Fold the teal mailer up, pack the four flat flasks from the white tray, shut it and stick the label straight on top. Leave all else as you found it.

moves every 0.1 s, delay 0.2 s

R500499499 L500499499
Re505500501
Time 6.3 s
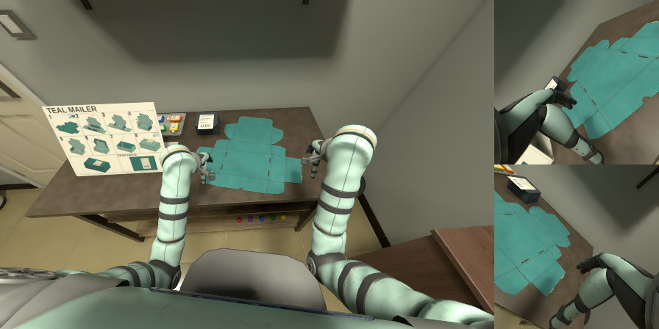C554 R552606331500600500509500600081t513490603i518589604m503590605e550618261 L464627336500600500490500400081t513510603i518411604m503410605e447625255 E506550

R500498499e510501501 L500498499
Re508501501
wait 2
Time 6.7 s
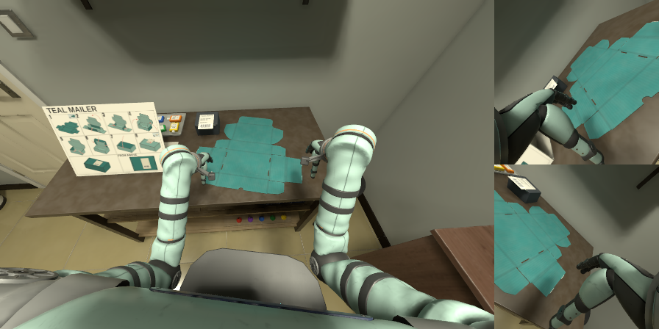C554 R552606331501600500509500600081t513490603i518589604m503590605e552618261 L464627336500600500490500400081t513510603i518411604m503410605e447625255 E506550

hold
B499494507
B499482523
B498469539
B498462548
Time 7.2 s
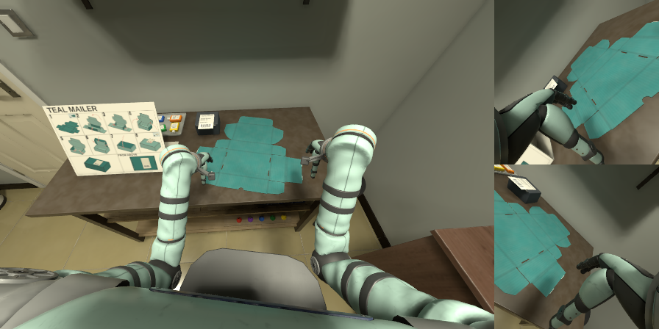C554 R552606331501600499509500600081t513490603i518589604m503590605e554618261 L464627336500600500490500400081t513510603i518411604m503410605e448625255 E506550

B498464545
B498474533
B499488515
hold
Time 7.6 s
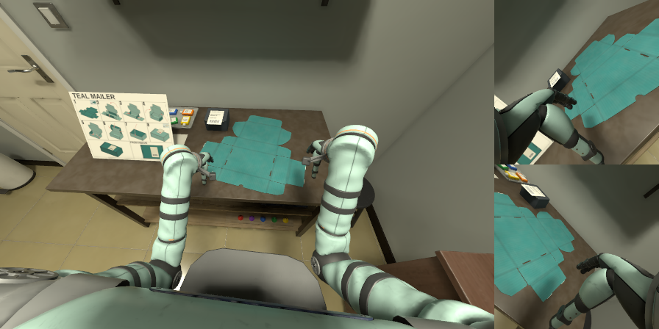C554 R552606331500600500509500600081t513490603i518589604m503590605e551618263 L463626336499600500490500400081t513510603i518411604m503410605e445625255 E506550

hold
hold
hold
hold
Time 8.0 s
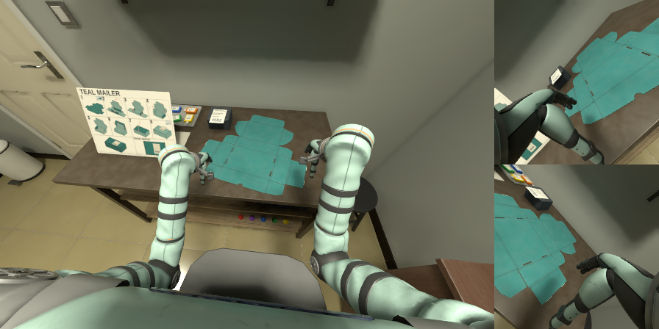C554 R552606331501600499509501600081t513490603i518589604m503590605e553618261 L463627336501600499490500400081t513510603i518411604m503410605e447625255 E506550

hold
hold
hold
R500500507504505504500t500502501i500498501m500497500e517502499 L498497522503504499500t500498501i500502501m500503500e474496520
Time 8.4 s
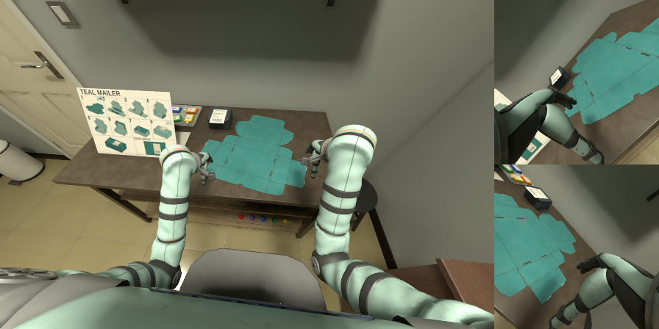C554 R552606331500600500509500600081t513490603i518589604m503590605e552618262 L463626336500600500490500400081t513510603i518411604m503410605e446625255 E506550

R504502513507511508500t500505501i500495501m500495500e532504497 L500494543507508498500t500495501i500505501m500505500e450488539
R506504516508513509500t500504501m500495500e535503496 L500494550508509497500t500496501m500505500e453482541
R505504516509512510500t500506500i500495500m500495500e532501496 L499494551508508497500t500494500i500505500m500505500e470481536
R505503515509512510500t500506500i500495500m500495500e529500495 L499493550508508497500t500494500i500505500m500505500
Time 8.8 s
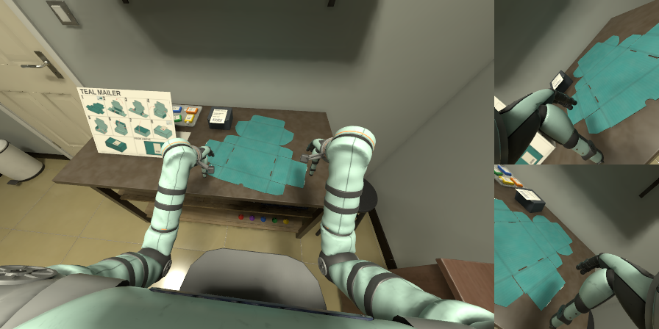C554 R553607335495600505518496598081t513492604i518586605m503587605e560619261 L464626346501600504484504401081t513508604i518414605m503413605e437622264 E506550

R505503514509512510500t500505500i500495500m500495500e526499496 L500493550508509497500i500505500m500505500
R504503514509512509500t500505500i500495500m500495500e523498497 L500493550509509497500t500495500i500505500m500505500
R504503515509513509500t500505500i500495500m500495500e519498497 L499493551509509497500t500494500i500505500m500505500
R504504515509513510500t500505500i500495500m500495500e510499497 L499493551509509497500t500494500i500505500m500505500
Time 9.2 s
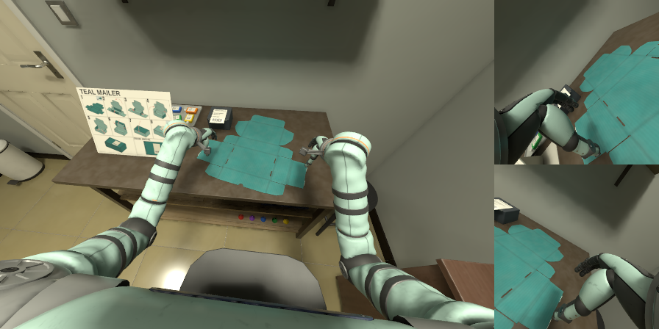C554 R555609343482596522540487591067t513500604i518579605m503580605e574619259 L464623372507599515470517406067t513500604i518421605m504420605e427611282 E506550

R504504515508512510500t500505500i500495500m500495500e502501497 L499493551509509497500t500494500i500505500m500505500
R504504515508512509500t500505500i500495500m500495500e498501498 L499493550509509497500t500495500i500505500m500505500
R504503515509512509500t500505500i500495500m500495500e502500499 L499496548508508497500t500495500i500505500m500505500
R504504515509512509500t500505500i500495500m500495500e506498501 L499509537507506498500t500495500i500505500m500505500
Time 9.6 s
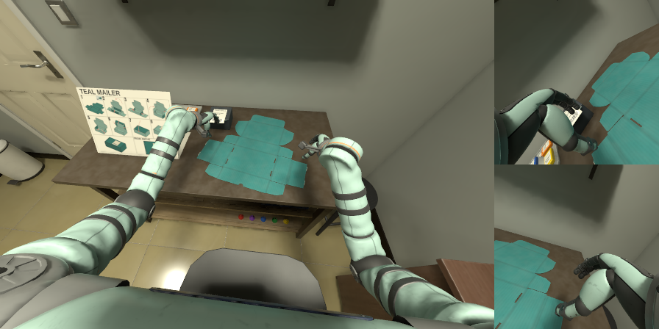C554 R556611350474590536557484581057t513505604i518573605m504574605e577619258 L463622392514596524460528413056t513494604i518427605m504426605e427602293 E506550

R504504515509513510500t500505500i500495500m500495500e500499502 L500520524505504499500t500495500i500505500m500505500
R503503514509513510500t500505500i500495500m500495500e494500502 L500515511503501500500i500505500m500505500
R502504514508512509500t500504500i500495500m500495500e496499504 Lt500496500i500505500m500505500
R502504515508512509500t500504500i500495500m500495500e500497507 Lt500496500i500505500m500505500
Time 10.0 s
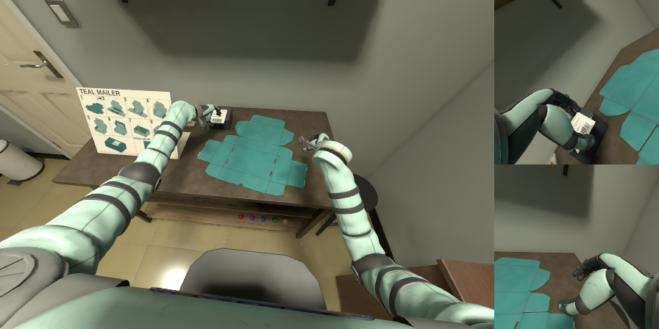C554 R557614359470578555576484564043t513511604i518566605m504568605e576619258 L463627409520593531453537420042t513488604i518434605m504433605e434588306 E506550

R503504515509513509500t500504500i500495500m500495500e501496508 L500498498t500496500i500505500m500505500
R503504515509513509500t500504500i500495500m500495500e500496509 Lt500496500i500505500m500505500
R504504515508512509500t500504500i500495500m500495500e499495511 Lt500496500i500505500m500505500
R504505516508512509500t500504500i500495500m500495500e496495512 Lt500496500i500505500m500505500
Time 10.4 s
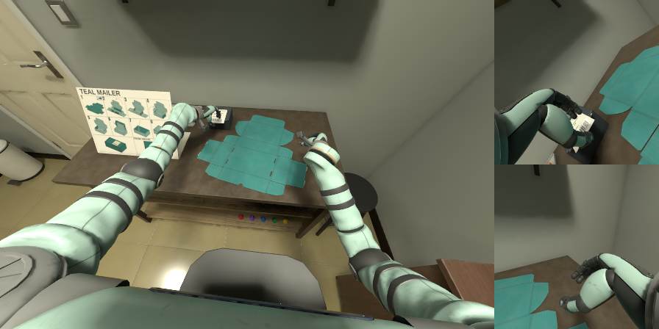C554 R559616367472566570588489546032t513516604i518560605m504561605e576617261 L463627410519593532453538420032t513484604i518440605m504439605e435588306 E506550

R503508515508512509500t500504500i500495500m500495500e491496511 Lt500496500i500505500m500505500
R501517512507510508500t500504500i500495500m500495500e490498507 Lt500496500i500505500m500505500
R501525508505508506500t500505500i500495500m500495500e491500503 Lt500496500i500505500m500505500
R501517503t500505500i500494500m500495500 Lt500496500i500505500m500505500
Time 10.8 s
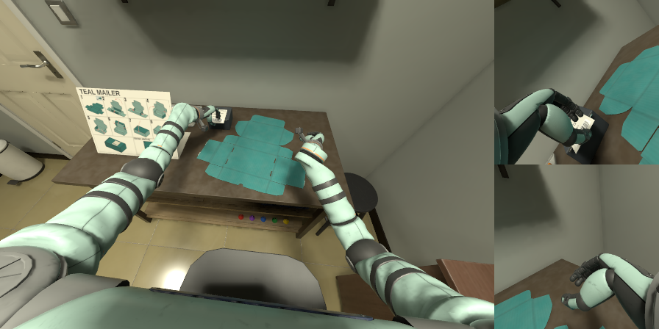C554 R560619374478554581596497528021t513521605i518554605m504555605e573616265 L463628410519593532453538420021t513479604i518446605m504445605e434588306 E506550

Rt500505500i500494500m500495500 Lt500495500i500506500m500505500
R501499499500500500500t500505500i500494500m500495500 Lt499495500i500506500m500505500
Rt500505500i500494500m500495500 Lt499495500i500506500m500505500
Rt500505500m500495500 Lt500495500i500505500m500505500
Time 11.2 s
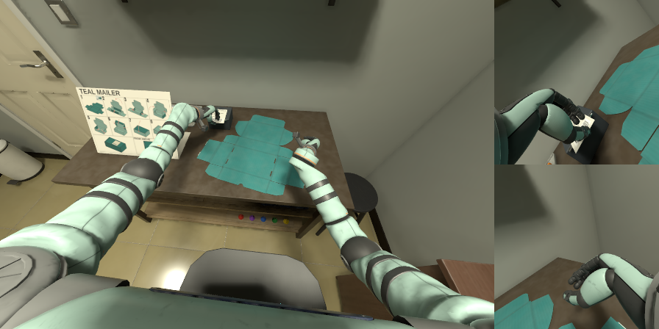C554 R560626376480550584597500523009t513526605i518547606m504549605e572616265 L463627410519593532453538420010t513474605i518453606m504451605e434588306 E506550

Rt499505500m500495500 Lt500495500m500505500
R500498498t499505500 L500497498t500495500
R501497498t500505500 L501496497t500495500
R501497498t501505499i500496499m500498499 L501496496t500495499i500504499m500502499
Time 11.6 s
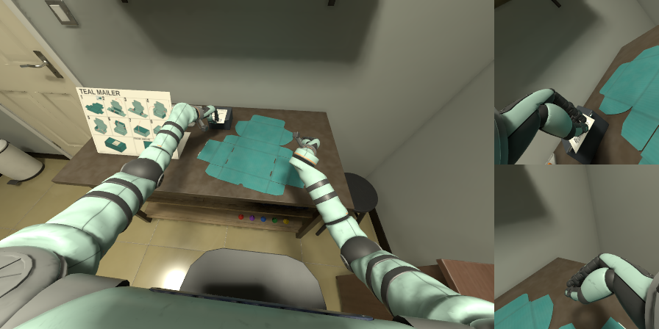C554 R561626376480550584597500523000t513532605i518543606m504543606e572616265 L463627410519593532453538420000t513468605i518458606m504457606e434588306 E506550

Rt502516493i499489495m500495497 Lt502484493i499511495m500505497
R500498499t502514494i499490496 Lt502483493i499512495m500505497
Rt501509496i499493497m500497498 Lt501491497i499506498m500502499
R500500499t501501499i500498499m501500500 L500499499t501498499i498502499m501500500
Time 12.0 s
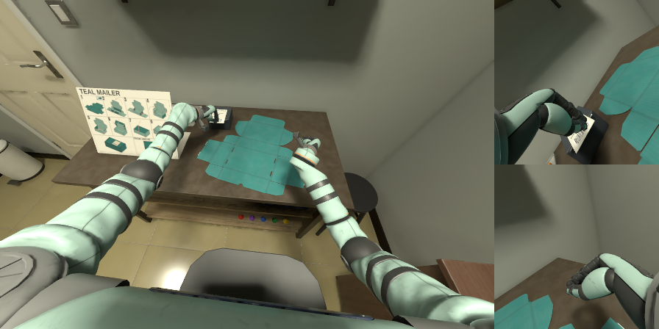C554 R561625376480550584597500523000t513535604i518542605m504541605e572616265 L463627409519593532453538420000t512465604i518459605m504459605e434589305 E506550

R500505499m500500501e500506502 L500505499t500501500i498500500m500499500e502505502
R500514499m500499500e500515502 L501514498e500517502
R501521499t500503499m500499499e500522502 L501522498t501497499m500501500e499525502
R501524500e500523502 L500524499t501496499e499526502
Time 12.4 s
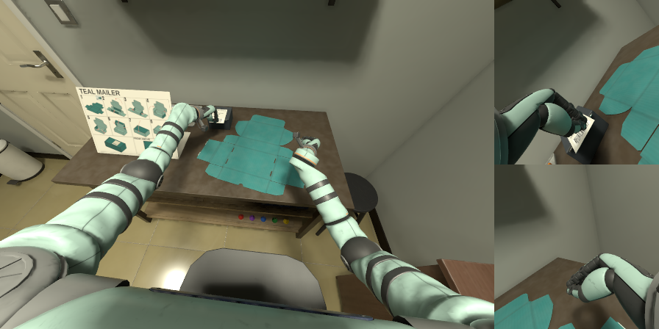C554 R560626375480550584597500523000t512535604i518542605m504541605e572618264 L463628409519593532453538420000t512466604i518459605m504459605e434591305 E506550

R500521499500500500500e500523502 L500521499500500500500i499502499e498525502
R500517498e500523502 L500516499t501497499e496525502
R500515499e500523503 L500514498e494525502
R500510499e501522504 L500509498e492525502
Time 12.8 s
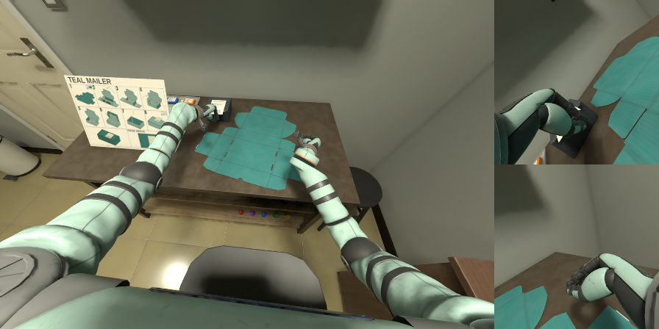C556 R560627371480551584597500523000t512535604i519542605m504541604e572618260 L463629405519593532453537420000t512465604i518458605m504459605e432594301 E506550

R500501499501500500500e501515504 L500501498e493515502
hold
L501496498
hold
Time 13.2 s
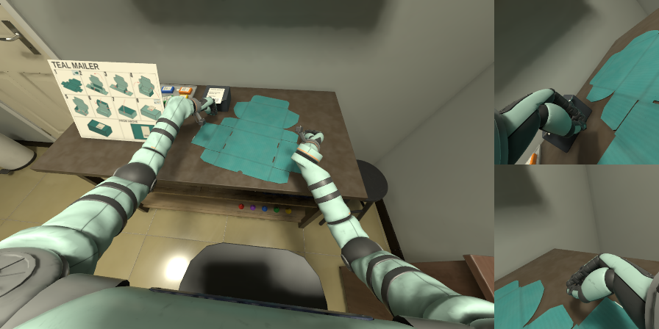C558 R560623367480550584597500523000t512535604i519542605m504541604e572617257 L463625401519593532453537420000t512465604i518458605m504459605e428593297 E506550

hold
R501517499 L501516499i500502499
R502533500 L501532500
R502531499e502500499 L501530499
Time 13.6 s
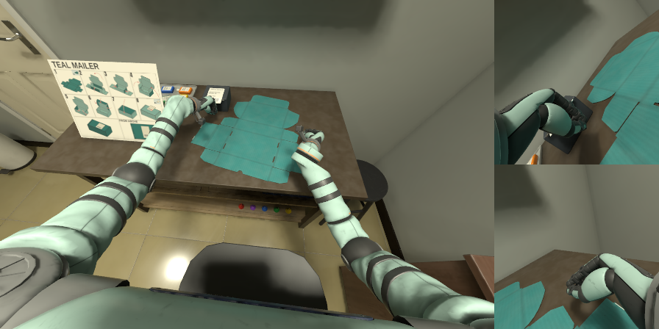C557 R560624368480550584597500523000t512535604i519542605m504541604e572617257 L463625402519593532453538420000t512465604i518458605m504459605e429593298 E506550

R501521498e502499501 L501520498
R500510498e500500502 L501509498
R500503499e500500502 Lt501493497i499506498m500503498
Rt501504499i499497499 Lt503481490i498515493m500508495
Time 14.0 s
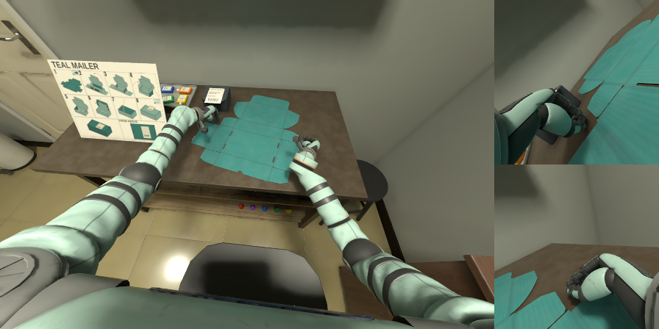C557 R560636368480550584597500523000t512535604i519542605m504541604e572618256 L463637402520593532453538420000t512464604i518458605m504459605e432593298 E506550

Lt505472481i497523487m501512492
R500501499 L500501498500501500500t505475484i498520489m501510494
R499500493500494500500m500500501 L498500492500502500500t506473482i499520488m502510494
R499500487500488500500t500503499 L497499484500504501500t506474483m501511494
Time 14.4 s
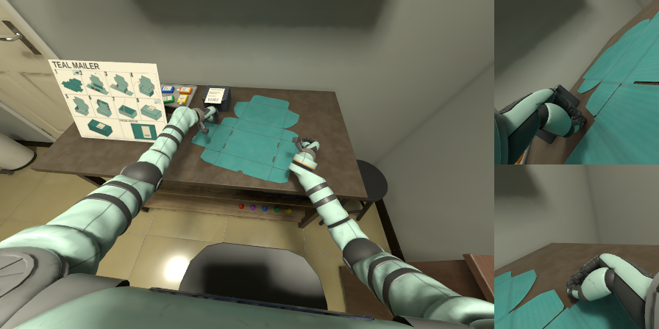C557 R560636368480550585597500523000t512535604i518542605m504540604e572618257 L463637402520593532453538420000t510459601i517462604m503459604e433593299 E506550

R502500484500485501500i500497499 L497499476
R504500482500483501500 L498499471500502500500t506473483i498518489
R504500481501482500500e542490484 L498499466i498520487m501514493
R504500479501481500500 L499500463t507473483i497521487
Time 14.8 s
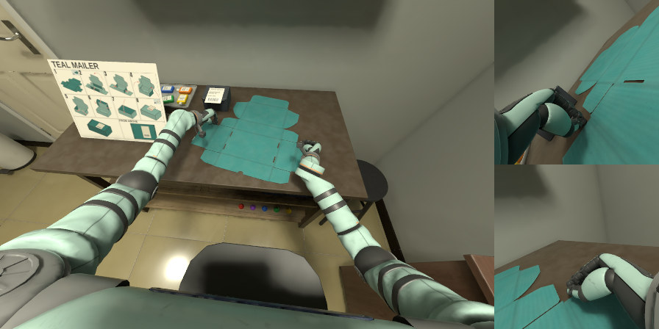C557 R560636363465549580592500540000t512535604i518542605m504541605e585618249 L462637394520593532449538422000t511459601i517462603m504458604e426601290 E506550

R505500477500481501500 L499500460t505476484i499516490m500511494
R505500476500481501500 L498500458t504483490i499513494m501509496
R505500477500480501500 L498500457t502490494i501506497m500505497
R504500477500480501500 L498501458t501497498i502503499m498504499e491516464
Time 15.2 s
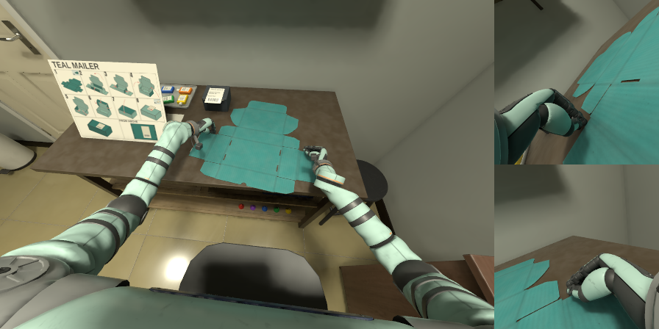C557 R561636354444548568577500564000t512535604i519542605m504541605e603611242 L461637378520592532449538423000t511459602i517463604m504459605e418610275 E506550

R504500478500481500500 L499501460t500503500i501498501m497502500
R503500479500481500500i499495498m500497499 L500501461499501500500
R503500481500481501500i499497499m500499499 L499501464t499503500
R502500483500482501500i499495498m500497499 L499501468499502500500
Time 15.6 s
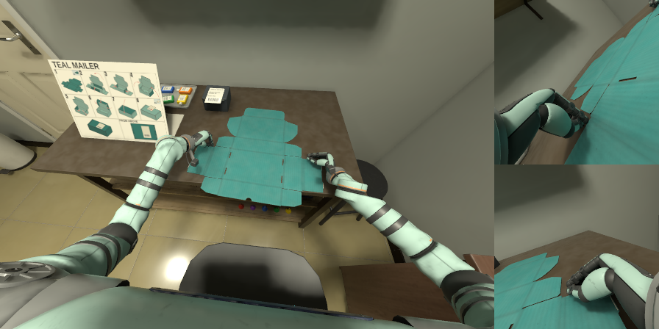C557 R563636344427547550556500583000t512535604i518542605m504542605e617599240 L461637361520592533449538423000t511461601i521461604m502458606e415616260 E506550

R501500487500483501500 L499502474499503500500
R502500490500484500500 L499502481499503500500
R501500494500490500500i500498499m500499499 L499502489m501503499
Ri500497499m500498499
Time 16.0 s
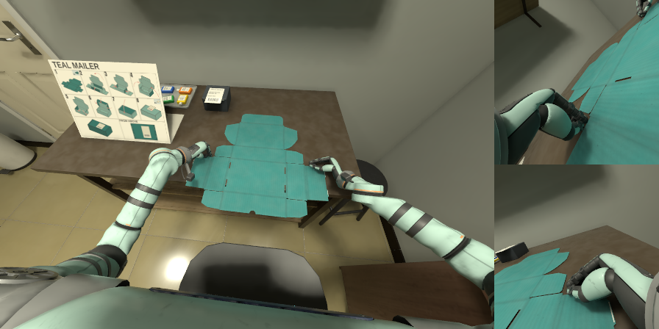C557 R563636338417545532535500594000t512534604i518541605m504541605e623591242 L460637350521592532447538424000t510463601i520461605m502458607e412617252 E506550

Ri500499500m500499499 Lm502504498
Lt501500501
R500499500500499500500i499498499 L501500497i500501500m501505498
R501496509500496501500 L507489491499502499500
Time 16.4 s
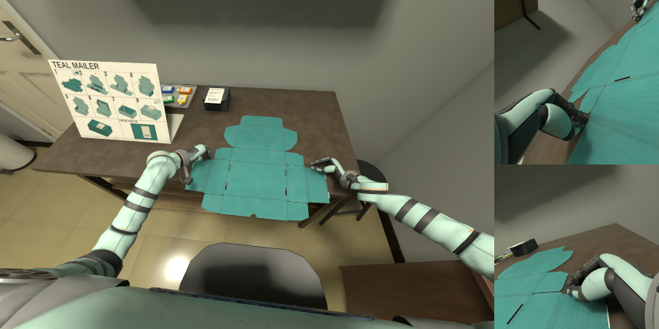C557 R564636337414545524527500596000t512535604i519542605m504541605e624587244 L460637347522592532446538425000t510463601i520461605m503457607e410617250 E506550

R502493519500493502500 L514479484500503499500e502502496
R504494528500490503500 L523483476501505499500t501499500i499498501m501501499e507505489
R505498533501488504500e484494541 L531493468502507498500
R505499534501488504500 L534497465502507498500i499499500m501501498
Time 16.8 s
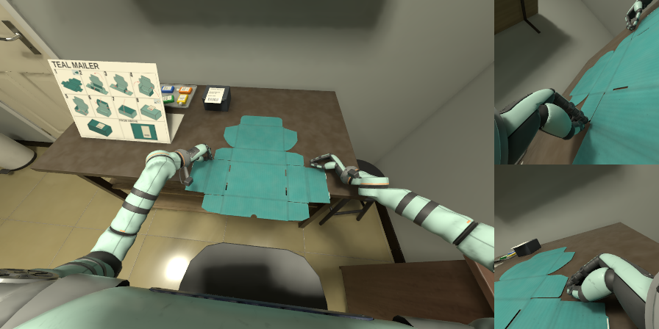C557 R564635341412543519522500598000t512535604i518542605m504541605e624584249 L463633344523592531445538426000t510463602i520461604m503459606e411617249 E506550

R504500531500489503500 L534498464501507498500m500502498
R502498519500494502500 L533498465501508498500
L533498465501508498500
R500498499 L534498464502508498500
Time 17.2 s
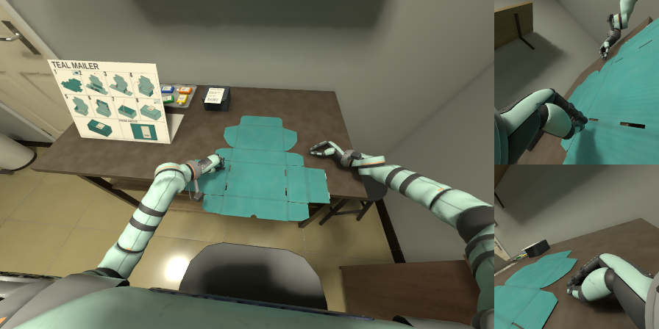C557 R566635356407537502502500600000t512535604i518542605m504541605e613583270 L480631327529591530437542434000t510463602i519461604m503457606e417621238 E506550

L535498464502508498500e517505481
L534499465501508498500
L531501468501507498500i501498501
L522510477501505498500
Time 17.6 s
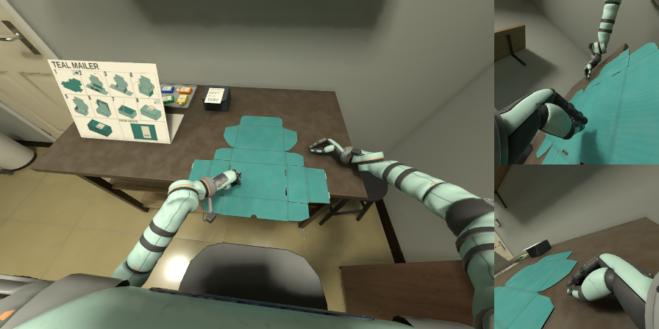C557 R566634356407537502502500600000t512535604i518542605m504541605e613583270 L496630312535589529431545443000t510463602i519461604m503458606e424623230 E506550

L512518486t501500499
L504517493501502498500
L500511498502501497500
L499508499502500496500i500501500
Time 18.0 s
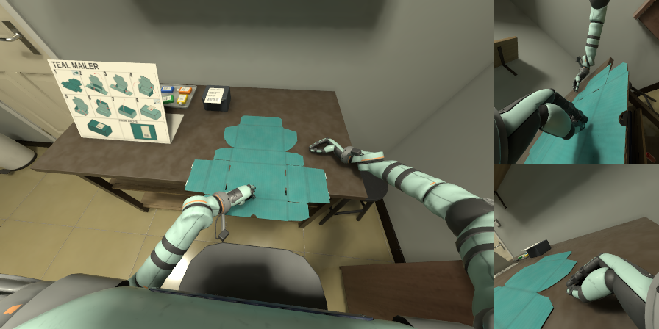C557 R566635356407537502502500600000t512535604i518542605m504541605e613583270 L504635303538588528429547448000t510463602i520459605m503458606e426623225 E506550

L498508499502500496500t502488495i498509496m501506497
L498505500t504479491i497514493m501509495
Lt504480491
Lt504480491i498511494
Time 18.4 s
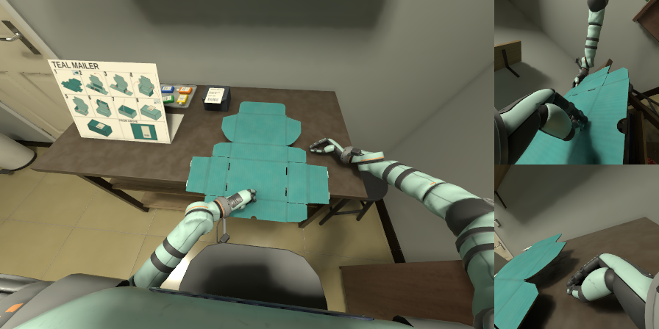C557 R566635356407537502502500600000t512535604i518542605m504541605e613583270 L505639303543585531431553450000t511462601i520461604m503458605e422622224 E506550

Lt505480489i499513493m500510494
Lt506479488
Lt505486493i501509496m499509496
R498499499 Lt504494497i501504499m496506497
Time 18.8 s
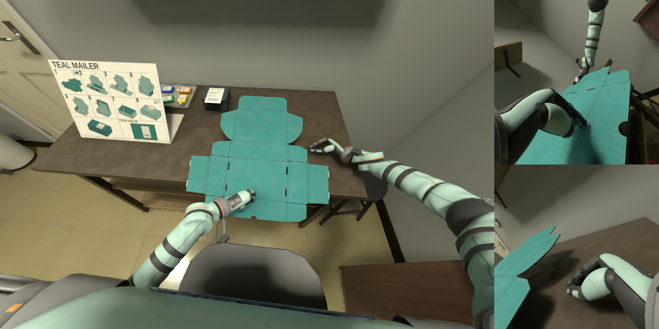C557 R566635356407537502502500600000t512535604i518542605m504541605e613583270 L504640303543585531432553450000t510459601i517463603m507456606e422622224 E506550

Lt503502501i503499501m496504499
Lt504504501i504497501m499503499
R499498500 Lt502503500
Lm500502499
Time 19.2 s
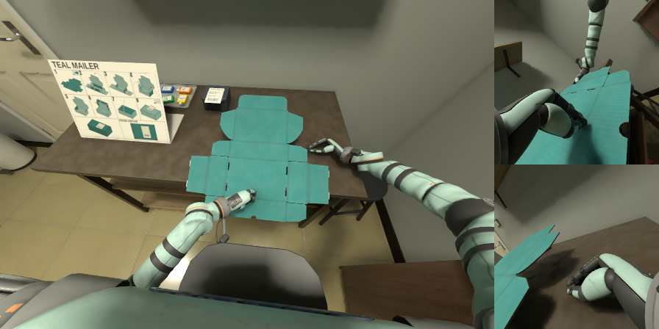C557 R566635356407537502502500600000t512535604i518542605m504541605e613583270 L504640303543585531431553450000t510460601i518463604m503456606e421622224 E506550

Li501497501
R488499500
R468499503
R455500505
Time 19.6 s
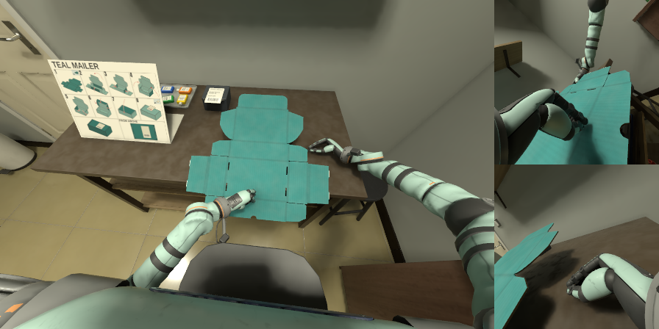C557 R566635357407537502502500600000t512535604i518542605m504541605e613583270 L504640303543585531431553450000t510462601i519463604m503456606e422622224 E506550

R451500506 Lm501502499
R451500506
R452500505t501504499i499497499 Lt501502500
R464500503 L500494501502500498500i502496501m500503499
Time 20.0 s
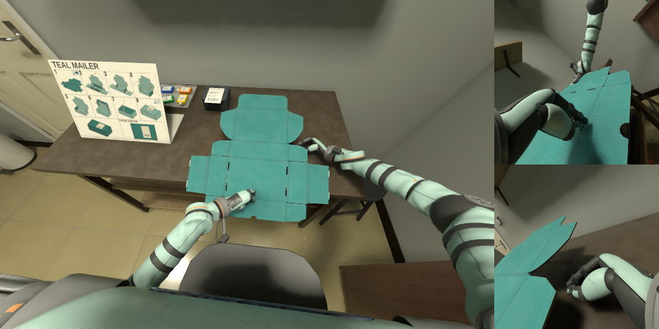C557 R546635359407537502502500600000t512535604i518542605m504541605e606587275 L504640303543585531431553450000t510462601i519462604m503456606e422622224 E506550

R483499501 L501485504505501493500
Rt501503499i500497499 L506484509507502489500
Rt502509497i499494497m500498499 L513492515508502489500
Rt503517493i499488495m500495498 L518499518508502489500
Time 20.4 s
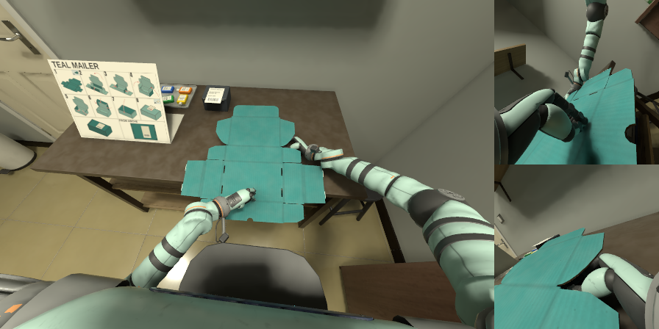C557 R534636361407537502502500600000t512535604i518542605m504541605e602589277 L505636305549580535435560454000t510463601i519462604m503458606e418621228 E506550

L519502518507501489500
R499495499506496500500t503517493i497488495m500495497 L513505514506501491500
R499489498515490501500t502514494i495492496 L506510507
R500485497520486502500t502513494 L501510502501500499500i501498501m501504499
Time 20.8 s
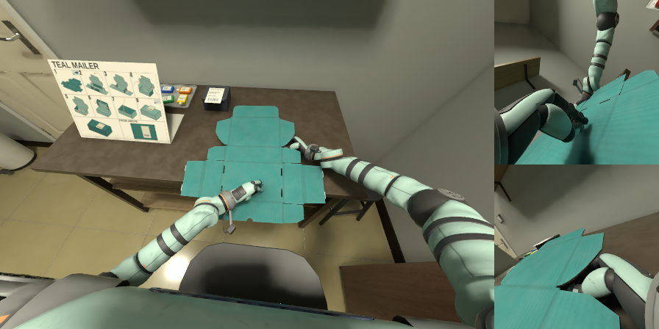C557 R534636361407537502502500600000t513538603i521539604m504540605e602588277 L513635312561568541444573462000t510463601i519462604m503458606e416621239 E506550

R500484496521484503500t503515493i496492496m500494497 Lt501501501
R499484495521483502500t503510496i498494497m500496498 Lt501498500i500501499m500506498
R499484494521483500500t503506497i498496498m501497498 Lt502498501i499502499
R498484492521483499500m501497499 Lt502498501
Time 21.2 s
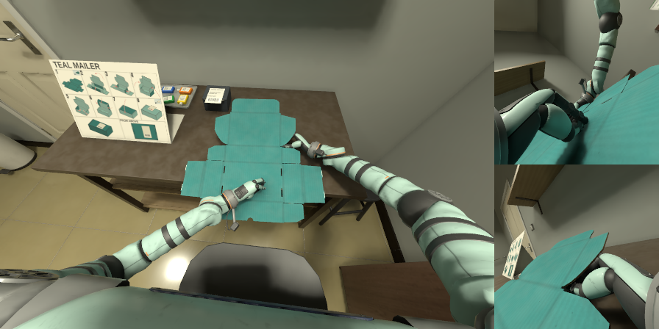C557 R534630360407535493483473595000t511540602i519537604m503540605e598591279 L514637315564563544447578465000t510462600i520462604m504456607e414619247 E506550

R497484489521483497500t503510496i498494497m501496498 Lt502498501i499501500
R496484487522484495500t505523487i498485491m501491494
R496486485522486492500t506526485i498483490m501489494 Li498502499
R497488483522487490500t507527482i497481489m501488493 Li498503499
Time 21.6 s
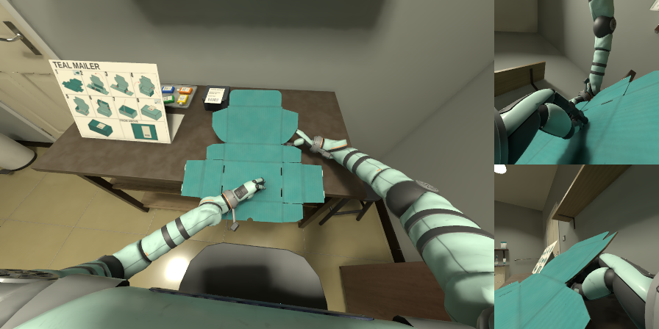C557 R534623355411542481458443571000t511541602i518538604m503541605e593588285 L514636314564563544447578466000t510461602i520461604m503455606e414619247 E506550

R496489481522489489500
R496492480522491488500t506526483i498482489 Lt502501501i499501500
R496495478523493488500t504513494i499492496m501494497 Li500501500
R495499476523495487500t504511495i499494497
